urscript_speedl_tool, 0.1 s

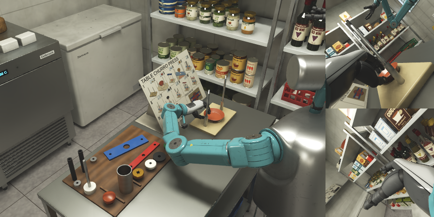R 651 444 1318, -81 -3 58, 58 2 81, 96, tips 15 -12 123, 21 106 124, 4 106 125. L 211 928 1222, 56 76 32, -65 65 -40, 20, tips 15 -29 124, 24 -64 126, 6 -65 125. Base. Camera 991, 0 59 81, 100 0 0

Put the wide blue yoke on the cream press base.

speedl(in_tool([0.000, 0.000, 0.000, 0.00, 0.00, 0.00]), a=5) # right
rq_move(0) # right
set_thumb([0.000, 0.000, 0.000]) # right
set_index([0.000, 0.000, 0.000]) # right
set_middle([0.000, 0.000, 0.000]) # right
speedl(in_tool([-0.026, 0.025, -0.099, -0.24, -0.09, -0.05]), a=5) # left
rq_move(116) # left
set_thumb([0.000, 0.041, 0.005]) # left
set_index([-0.005, -0.055, 0.000]) # left
set_middle([0.000, -0.056, 0.000]) # left
set_base([0.000, 0.000, 0.00])
